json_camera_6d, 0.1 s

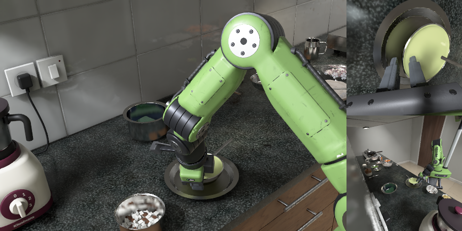R 64 165 955, 16 56 81, 15 -83 54, 22. Camera 1508, -7 -87 -48
{"arm": {"position": [0.064, 0.165, 0.955], "rotation": [-0.975, -0.037, 0.217, 0.152, -0.825, 0.544], "gripper": 0.022}}

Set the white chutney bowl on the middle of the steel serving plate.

{"arm": {"position": [0.063, 0.163, 0.951], "rotation": [-0.976, -0.041, 0.215, 0.155, -0.821, 0.549], "gripper": 0.022}}
